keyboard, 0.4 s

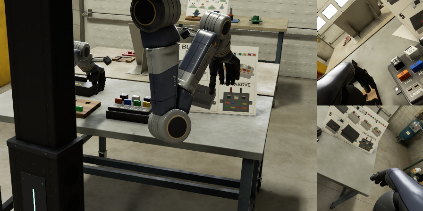R 197 417 1352, 0 100 0, 44 0 90, 96, tips 15 -12 123, 21 106 124, 4 106 125, -13 107 122, -28 104 102. L -229 573 1763, 3 99 13, -28 14 -95, 18, tips 15 -30 124, 24 -63 125, 6 -63 125, -10 -41 62, -21 -39 57. Base. Camera 680, 1 34 94, 100 -3 0

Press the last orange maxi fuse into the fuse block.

L> a88 f5 w2 i2 l1 x1 ring 0 0 3 little 0 0 2
